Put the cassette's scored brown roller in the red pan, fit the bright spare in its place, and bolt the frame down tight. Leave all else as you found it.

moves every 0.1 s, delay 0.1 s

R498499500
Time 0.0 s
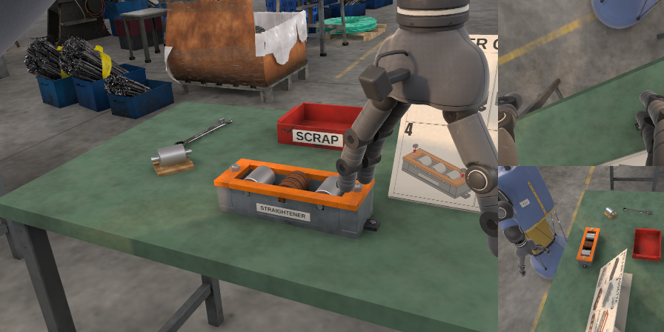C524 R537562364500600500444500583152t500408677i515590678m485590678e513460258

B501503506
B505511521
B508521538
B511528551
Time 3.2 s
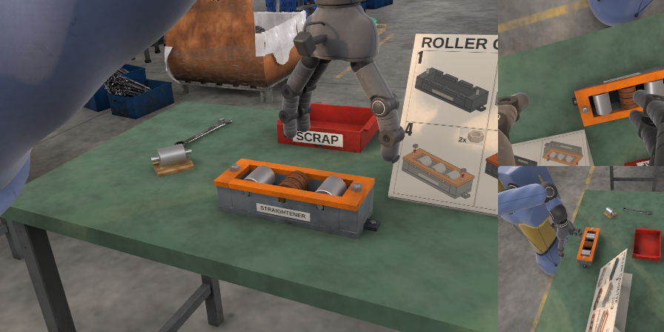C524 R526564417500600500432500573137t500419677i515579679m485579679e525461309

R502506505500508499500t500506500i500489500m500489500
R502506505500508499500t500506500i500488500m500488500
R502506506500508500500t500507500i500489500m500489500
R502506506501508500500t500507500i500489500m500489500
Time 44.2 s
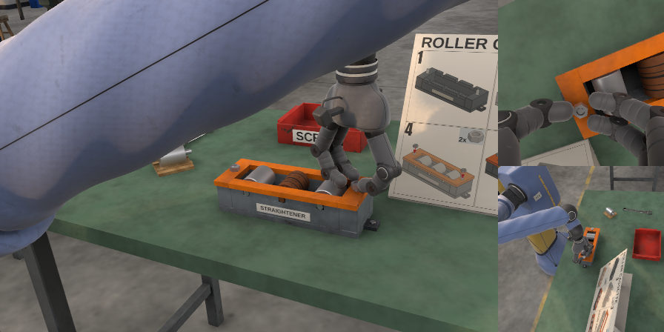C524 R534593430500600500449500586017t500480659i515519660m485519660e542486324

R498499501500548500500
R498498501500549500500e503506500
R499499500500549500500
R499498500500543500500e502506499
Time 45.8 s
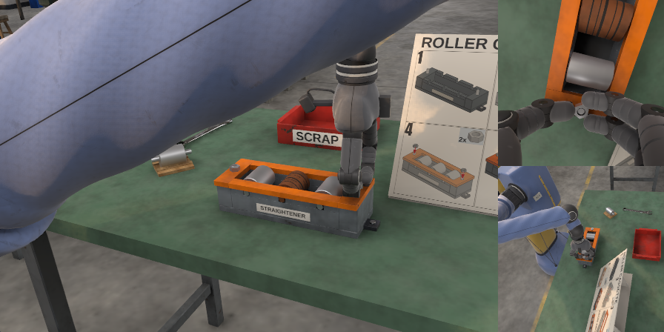C524 R534593431500600500524500597008t500481659i515509660m485515660e541484324

R498499500500452500500t500505498i500499499m500495498
R498498500500452500500t500505498i500498499e498495499
R499498499501452500500i500498499m500495498
R499498500501451499500i500498499m500494498e497495499
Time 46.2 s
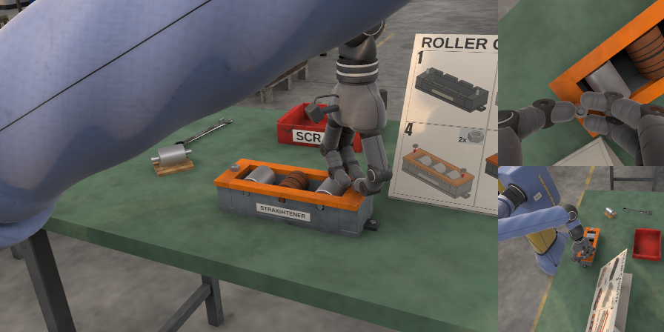C524 R534593430500600500456500590006t500483658i515508659m485514660e540481324

R499499500500452499500t500505498
R499499500500453499500m500494497
R499499500500454500500
R499499500500453500500m500496498
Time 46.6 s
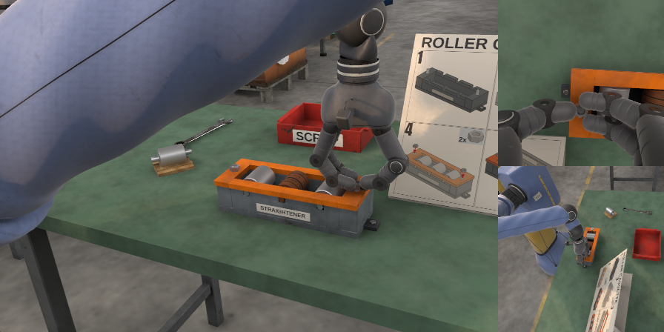C524 R535592430500600500408500540004t500483659i515507658m485513660e538479324

R498499501500452500500
R498499501500451499500
R498499501500450499500e497494502
R498499501500449500500
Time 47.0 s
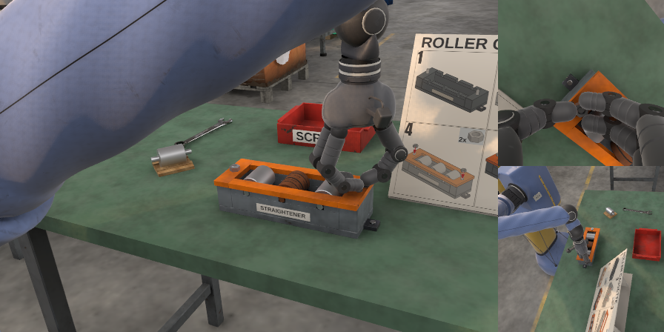C524 R535592430500600500404500472004t500483659i515507658m485512660e538478325

R498499501500449500500e497494502
R498499501500449500500t500503499i500501501m500499500
R498499501501450499500e496493502
R498499501501451500500
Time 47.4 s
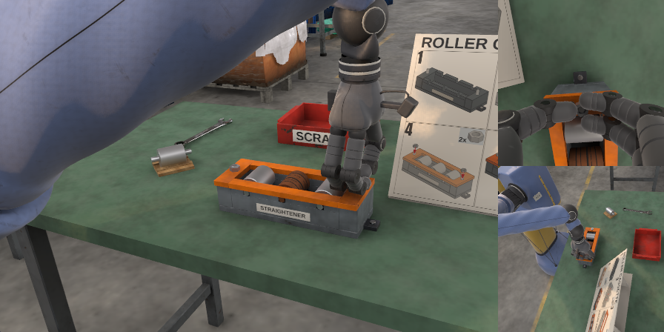C524 R535592431500600500449500414003t500484658i515507658m485511659e536475326

R498499500500450500500
R498500501500450500500e496493503
R498500501500449499500
R498500500501450499500
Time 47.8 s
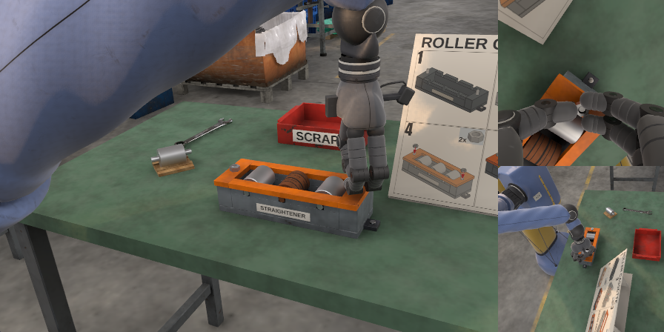C524 R535592431500600500519500402003t500485658i515508659m485512660e534471327

R498500500501450500500t500503499i500498500m500497499e496494502
R498500500500450500500
R498500501500450500500
R498500501500450500500e496493503
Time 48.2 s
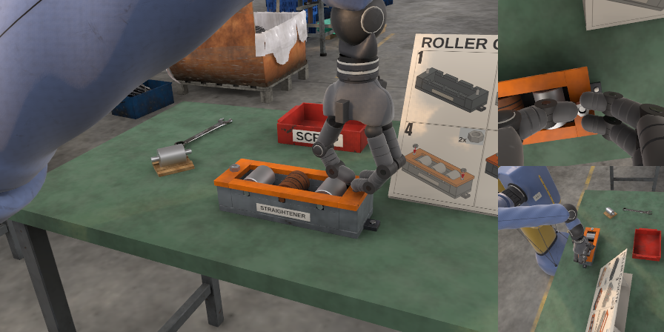C524 R535592431500600500580500440003t500485658i515508659m485512660e531467328

R498500501500451500500
R498500501500467500500
R498500501500486500500
hold
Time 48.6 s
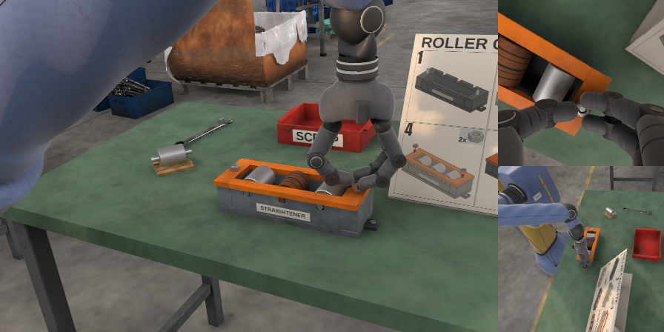C524 R534592431500600500600500500003t500485658i515508659m485512660e529463329

hold
R498495501
R497491502e504507495
R493487504500503500500e508512495
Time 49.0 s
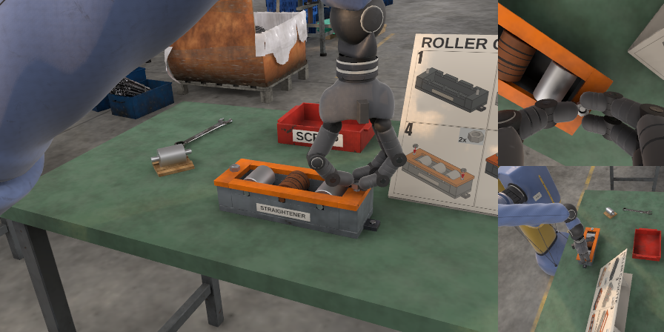C524 R534592431500600500600500503002t500485658i515508659m485512661e529463329

R486486506500507500500t500503498i500498500m500495497e511516496
R475487510500515500500t500503499m500494497e510515504
R467492512500521500500t500503499i500498500
R476496509500515500500i500498499m500497499
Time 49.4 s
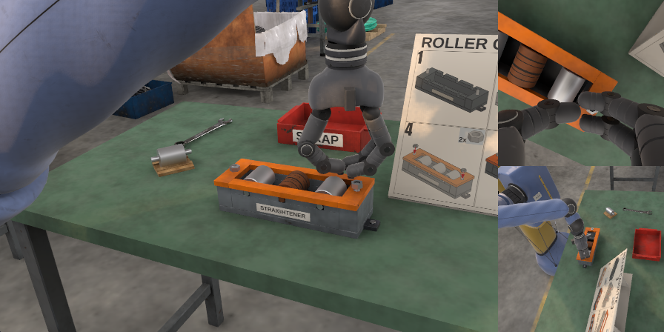C524 R529587433500600500600500492000t500489657i515505659m485508659e532468328

R489498504500506500500t500502499i500498499
Rm500498500
Rt500502500
R499499500500501500500
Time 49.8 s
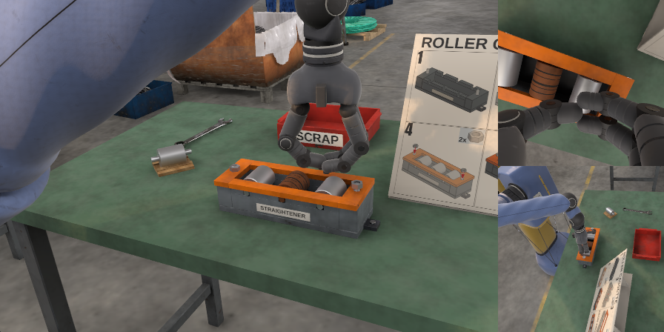C524 R523586436500600500598500479000t500490656i515504658m485506658e532468331

R501499499500506500500t500498501i500504501m500504501
R504499498500512500500t500492501i500511501m500510501
R508500496500520500500t500489502i500513501m500513501
R512500495500529500500i500511501m500510501
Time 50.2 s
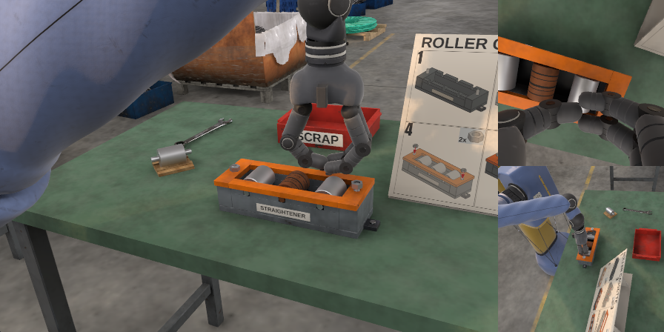C524 R524586435500600500596500470000t500488657i515508659m485509659e533469330

R515500494499537500500e505509493
R516501494499540500500e505508494
R515501494500537499500e505510493
R512501495500531499500e505510493
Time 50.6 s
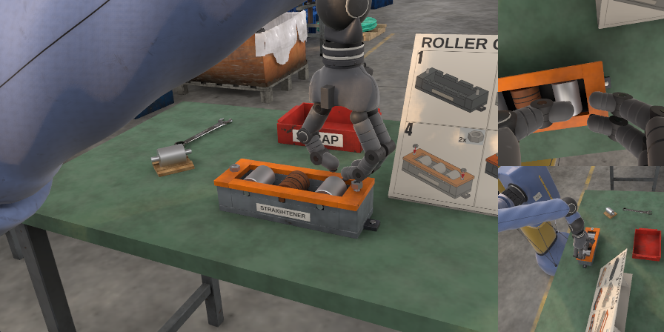C524 R530587433499600500570500428017t500480659i515519660m485519660e535472327

R508500496500522500500
R504499498500513500500
hold
hold
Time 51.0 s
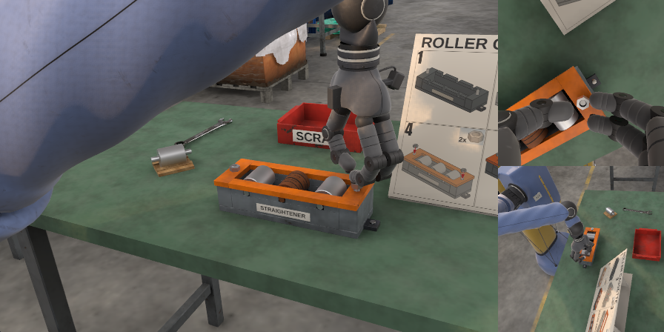C524 R535588431500600500541501409017t500479659i515519660m485519660e536475324

Ri500499500
R499500500500501500500
R500502500500502500500
R500503500500503500500
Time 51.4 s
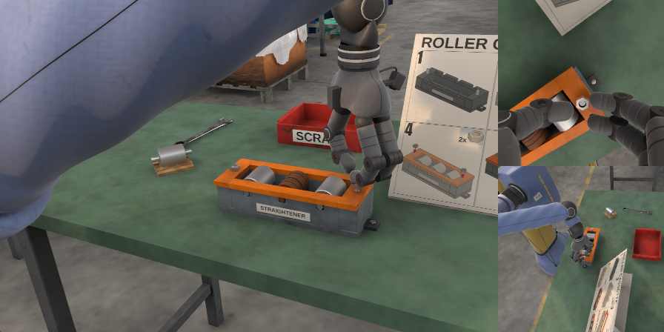C524 R535588431500600500540500408017t500479659i515519660m485519660e536475325

R500503500500503500500
R500504500500503499500
R500504500
R500504501500501500500
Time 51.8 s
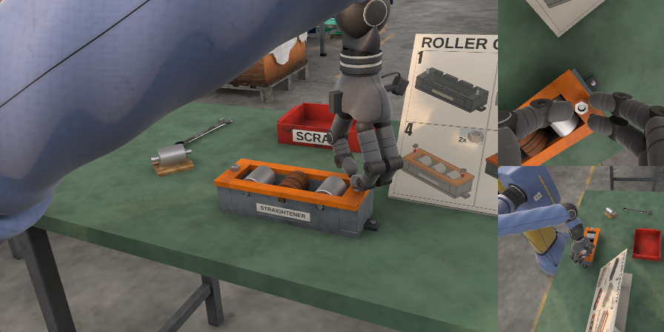C524 R536590431500600500536500407017t500479659i515518660m485519660e537477325

R499504500
R499504500
R498504500
R498504500
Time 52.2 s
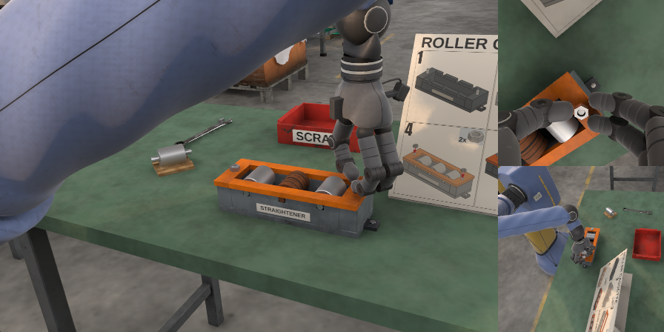C524 R536592431500600500535500406017t500479659i515518660m485519660e538478325

R499504500
R499504500
R499498500
Rm500500501
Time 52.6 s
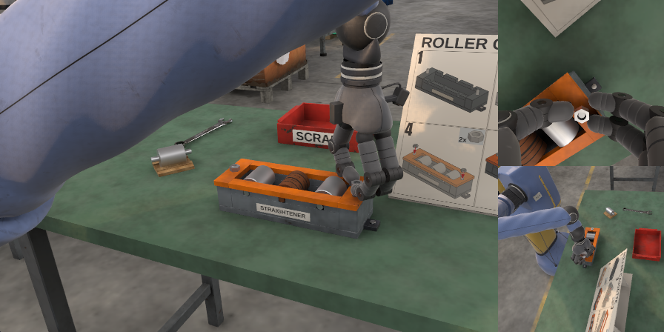C524 R536594431500600500535500406016t500480658i515518660m485519659e538479326

hold
hold
Rm500499500
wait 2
R498497500
R497495500500499500500
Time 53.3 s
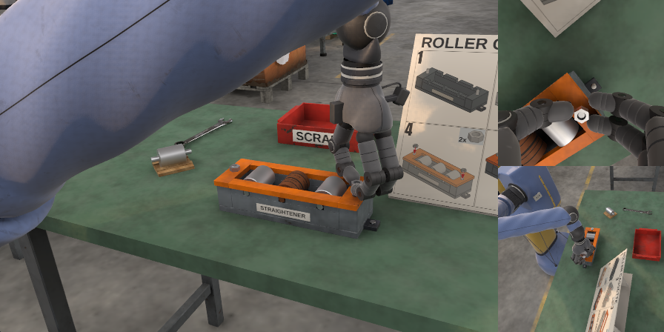C524 R536594431500600500535500406016t500480659i515518660m485518660e538479326

R496494501500498500500
R496495501500498500500
hold
R498498500
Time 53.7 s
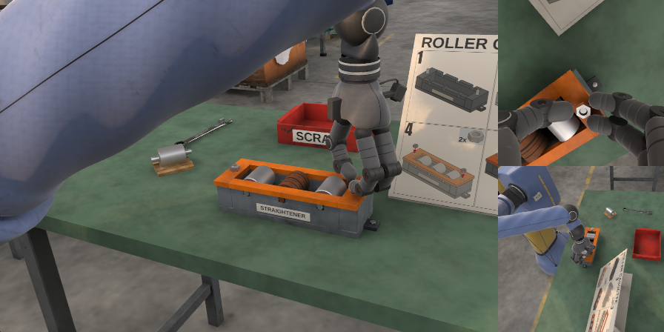C524 R535592432500600500537500407016t500480659i515518660m485518660e538478326

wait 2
R499498500500498499500t500505500i500495500m500495500
R498498500500497499500
R498498500500496500500t500505500i500495500m500495500
R499499500500494500500t500504500i500495500m500501500
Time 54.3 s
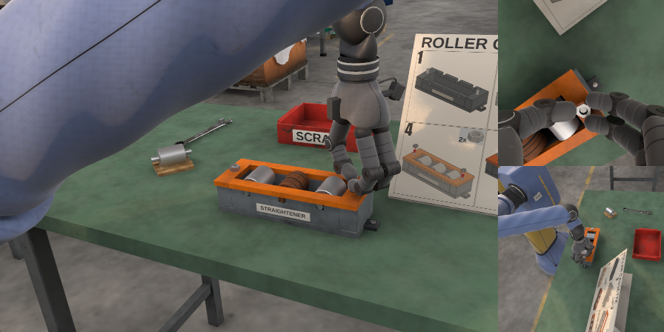C524 R535592432500600500540500408008t500484659i515514660m485515660e538478326

R499499500500487500500t500504500i500495500m500501500
R498499500500479500500t500498500i500495500
R498499500500468500500t500500499i500500499m500498499e498496501
R498499499500459500500t500502498i500500499m500497499
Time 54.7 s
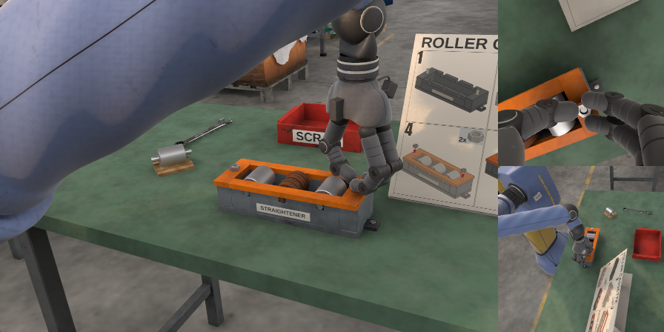C524 R535592432500600500560500420005t500485659i515509660m485515660e538478326

R498499499500455500500i500499499m500496499e497494501
R498499500500455500500m500497499
R498499500501455500500
R498499500501457500500t500503499e497495500
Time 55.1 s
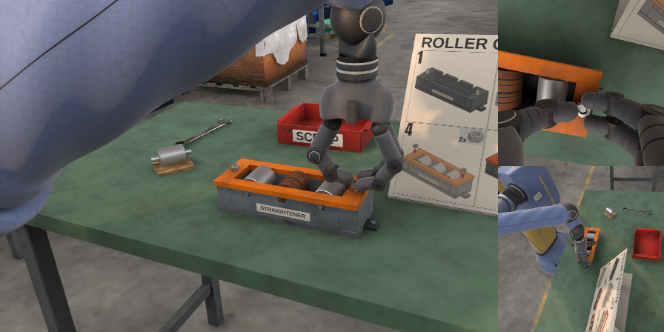C524 R534592431500600500596500473004t500485658i515510659m485514660e536474327

R499499500500473499500
hold
R499499501500499500500
hold
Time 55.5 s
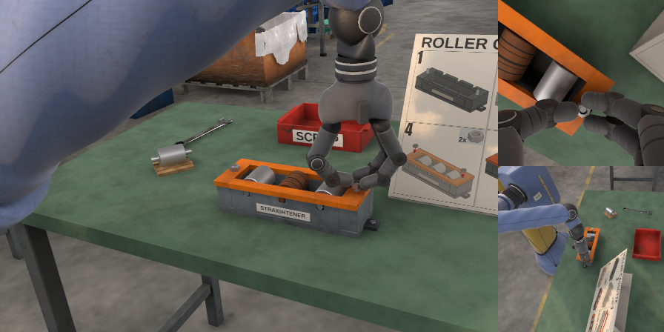C524 R534592431500600500600500506004t500485658i515509659m485514660e535472327

R499499500
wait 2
R499497500
R499496500
R499494500
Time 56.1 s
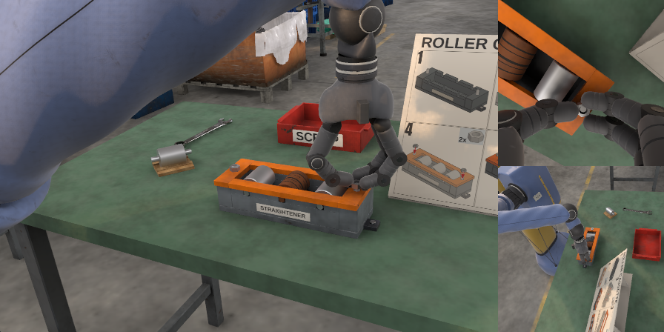C524 R534592431500600500600500505004t500486658i515509659m485514660e535472327

R499493500t500504498i500499499m500497499
R499492500i500498499m500497499
R499492500t500505498m500497499
R499494500t500503499i500498500m500497499
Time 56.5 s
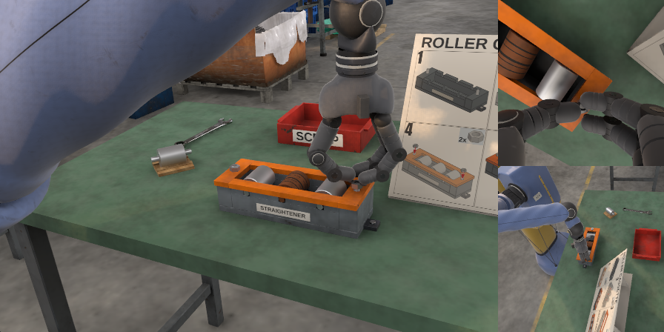C524 R534589431500600500600500505000t500489657i515508659m485511659e534471326

Rt500502499i500498499
Rt500502499m500498499
Ri500498500m500498500
hold
R499498500500508500500t500499500i500500501m500501500
R499499500500520500500t500494502i500506501m500506501
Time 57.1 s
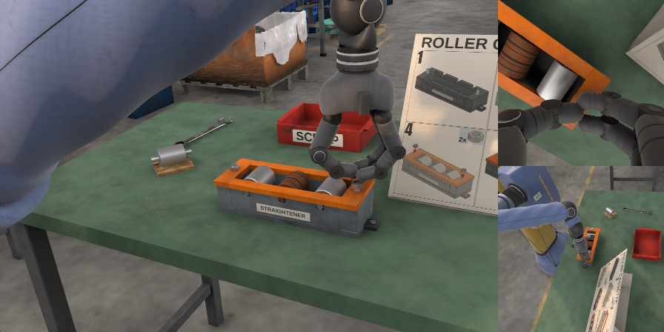C524 R534589431500600500600500505000t500492656i515506659m485508658e534471326

R499499500500533500500t500490502i500512501m500510501
R498500501500543500500t500490502i500512501m500509501e505508500
R498500501500548499500m500506501
R499501501499550499500
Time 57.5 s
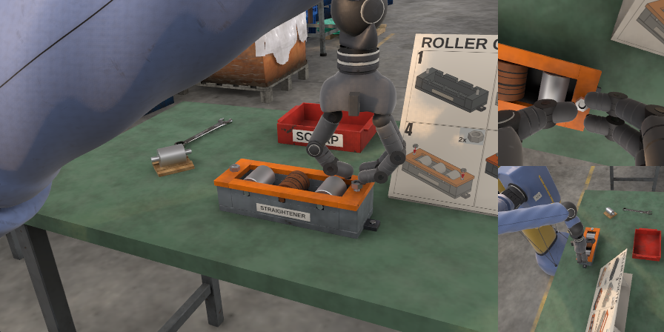C524 R535589431500600500593500462011t500483658i515515660m485516659e535473325

R500502501500547500500i500501500e506511500
R500503501500542500500
R499504500500531500500
R498505500500515500500
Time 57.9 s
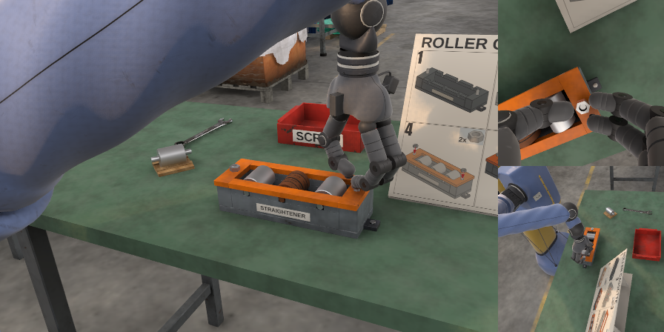C524 R535590431500600500548500412016t500480659i515519660m485518660e537477326

R498504500
R498503500
R499502500
hold
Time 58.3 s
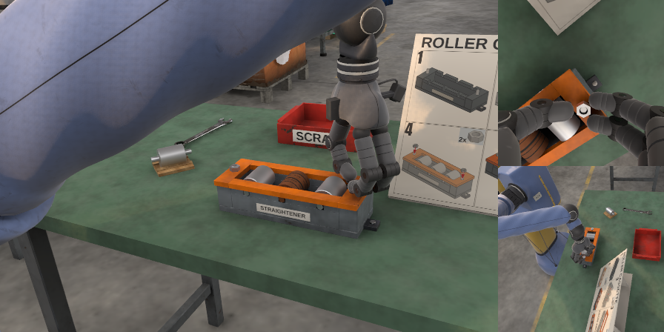C524 R535593432500600500535500407016t500480659i515519660m485518660e538479326

hold
hold
R498498500500498500500t500506500i500495500m500495500
R498498500500497500500
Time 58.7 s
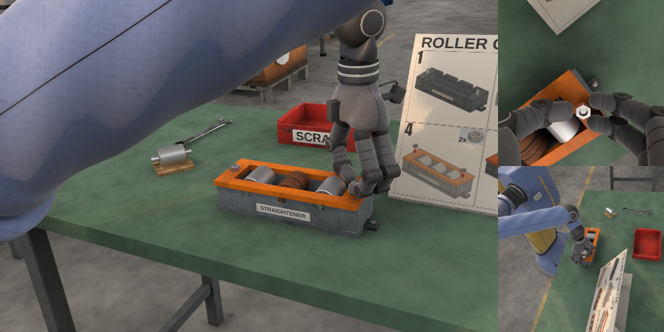C524 R535593432500600500536500407016t500480659i515518660m485518660e539479326

R499498500500496500500i500495500m500495500
R499498500500494500500t500499500i500495500m500495500
R498499499500487500500i500495500m500500499e498497500
R498499499500479499500i500495500m500501500
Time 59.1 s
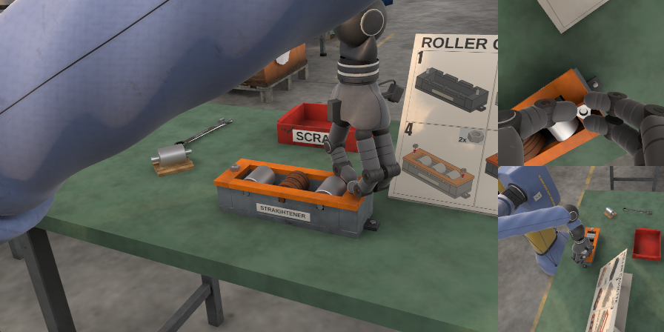C524 R535593431500600500543500410007t500483659i515512660m485513661e538479326

R498498500500469499500t500501500i500500499m500499500
R498498500500462500500t500503499i500499499m500497500
R498499499500458500500t500505497i500498498m500495498e498496499
R498499499500457500500t500505497i500497498
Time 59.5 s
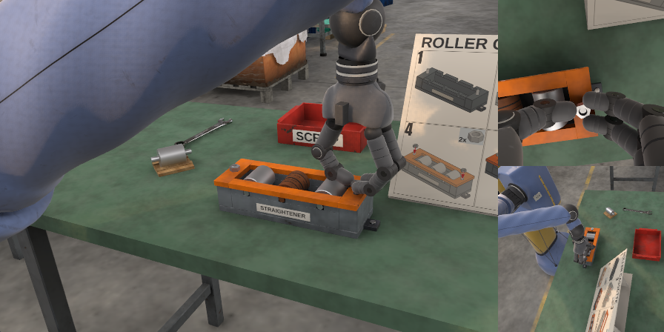C524 R535593431500600500580500440006t500483659i515511660m485513660e537477326

R498498499500457500500i500497498e497494500
R499498499500460500500t500505498i500496499m500496499
R499498499500474500500
Ri500497499
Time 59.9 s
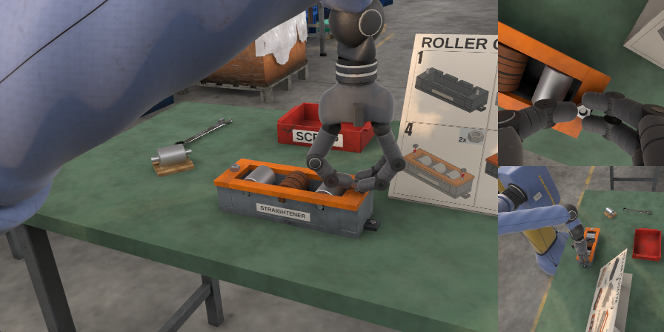C524 R534593431500600500600500495004t500485658i515510660m485511660e536473326

hold
R499498500
hold
R499497500
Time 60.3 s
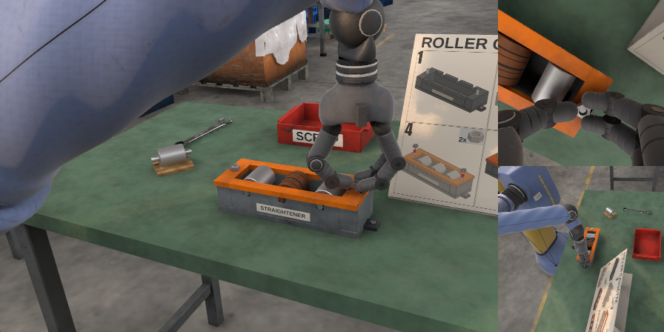C524 R534593431500600500600500498003t500485658i515510660m485511660e535473326

R499497500
R499496500
R499495500
R498494500
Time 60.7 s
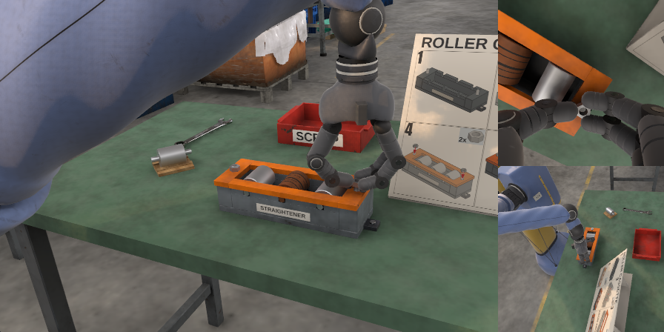C524 R534592431500600500600500498003t500485658i515510660m485511660e535473326

R498494500
R498493500
R499494500
R499495500
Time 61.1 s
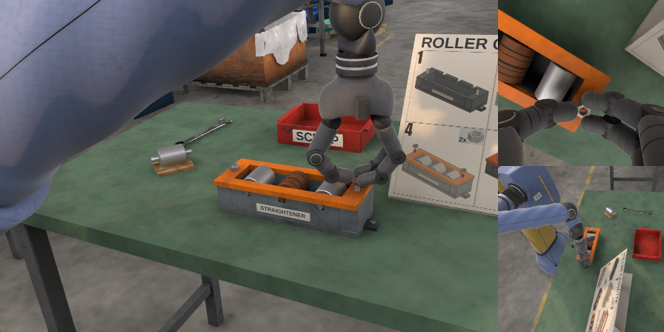C524 R534590431500600500600500498003t500485658i515510660m485511660e535472326

hold
hold
hold
R498494500
R497490501
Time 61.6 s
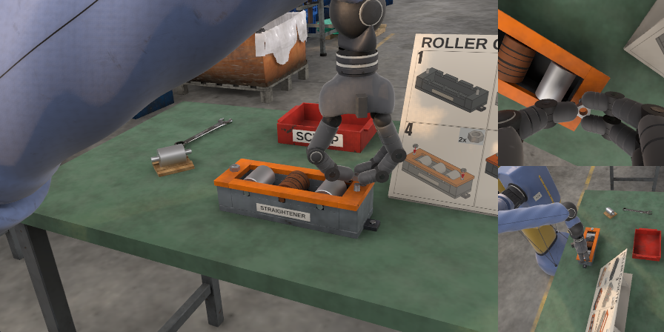C524 R534589431500600500600500498003t500485658i515510660m485511660e535472326

R492489503500503500500e497495500
R484492505500506500500e497496504
R474495509500511500500e499498509
R465498512500516500500e500498514
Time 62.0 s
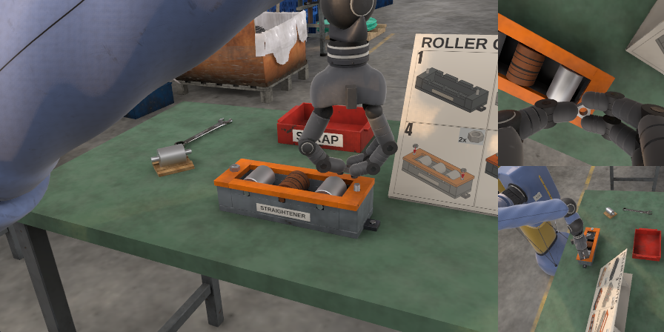C524 R530586432500600500600500492003t500485658i515510660m485511660e533470326

R455499515500520500500e499497520
R451498517500522500500e498497524
R448498518500524500500e498497527
R448498518500524501500e497497528
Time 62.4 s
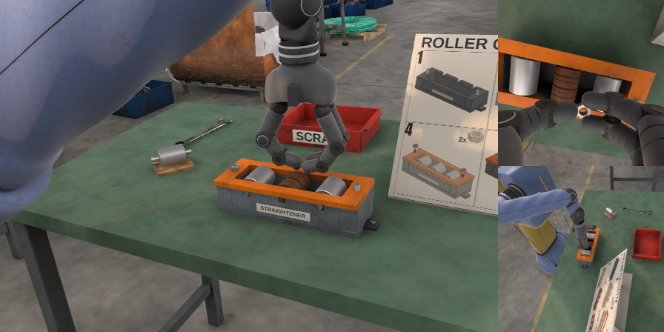C524 R512586439501600500593499463003t500485658i515510660m485511660e532467335

R447499518500524501500e496497530
R447499518500524501500e495497532
R449498518500524501500e494497533
R448498518500524501500e493498534
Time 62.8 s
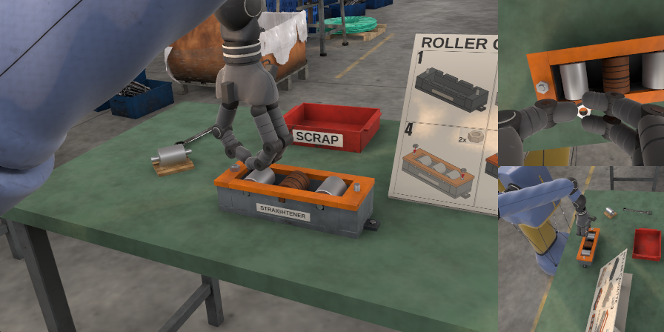C524 R490586447501600500574499433003t500485658i515510660m485511660e529465349

R447499518500524501500e490498536
R448498518501523500500e489498536
R448498518501524500500t500504498i500496497m500497498e488498538
R449499517500524501500e486499538
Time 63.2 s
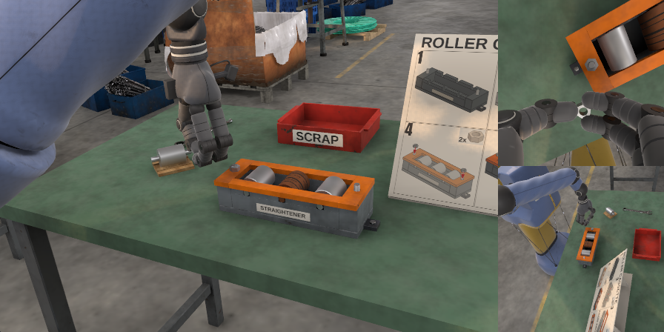C524 R469586455501600500547499412003t500485658i515510660m485511660e524462366

R448500517500523501500e484500540
R449502518500522501500e483502541
R450508517500524501500e484507543
R454517516500526501500e486513544
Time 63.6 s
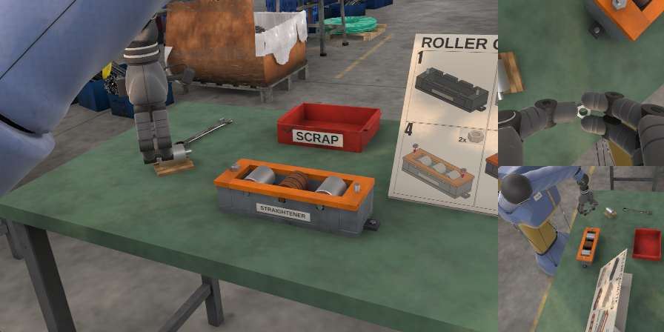C524 R448587463501600500514499401003t500485658i515510659m485511660e516460385

R463528513500528500500
R475536509501526500500
R484536505501521501500
R490529502501515501500
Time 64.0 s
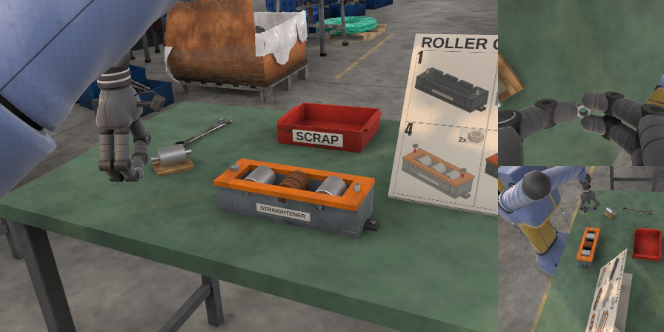C524 R434600468501600500476500403003t500485658i515510659m485511660e511468403

R493520501501509500500e501515513
R495514501500505500500e499509509
R497509500500502500500
R499508500
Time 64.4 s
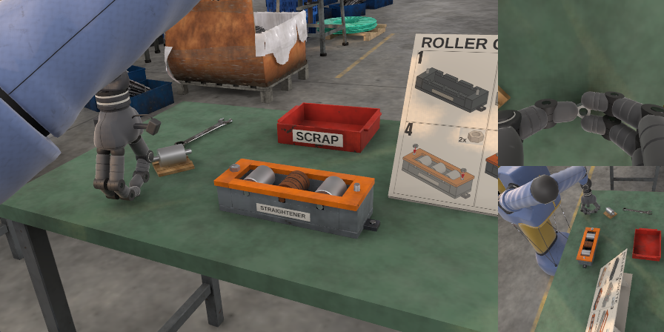C524 R432608469500600499464499407003t500485658i515510659m485511660e511474410

hold
R499501500
Ri500497499
hold
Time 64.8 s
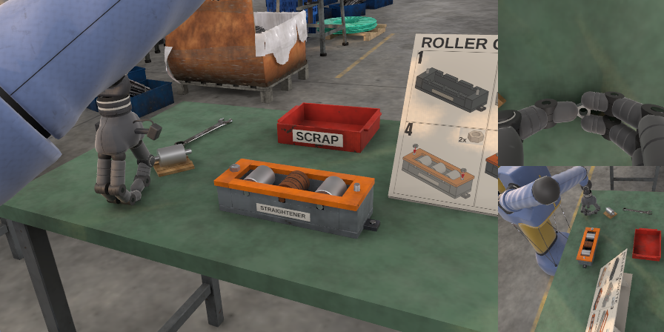C524 R432610469500600500464500407003t500485658i515510659m485511660e511476411

Rt500503499i500498499m500498499
R499498500t500501499i500499499m500499499
Rt500499500i500501500m500501500
R499498500t500498500i500502500m500502500
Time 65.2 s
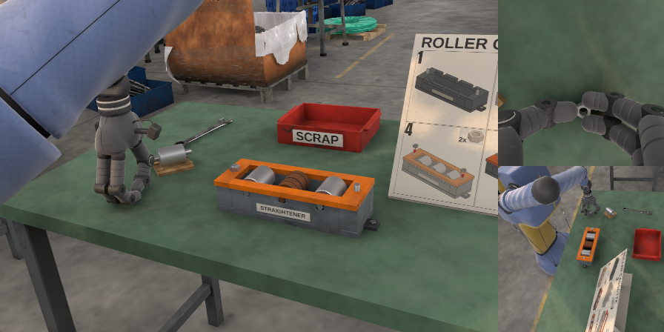C524 R432610469500600500464500407004t500484659i515510660m485512660e511476411

R499498500t500497500i500503500m500503500
R499497500t500496500i500504500m500504500
R499497500t500495500i500507500m500507500
R499493500t500498500m500505500
